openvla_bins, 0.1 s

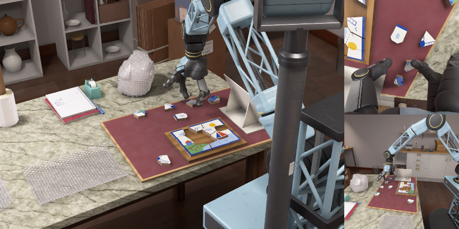R 77 -65 2076, 0 83 55, -65 -42 63, 48, tips 0 -37 176, 30 122 159, 0 34 178, -30 124 157. Base. Camera 1878, -2 -85 -53

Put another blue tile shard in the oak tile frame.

127 124 136 127 125 125 80 128 128 128 128 128 128 128 128 128 128 128 128 128 128 128
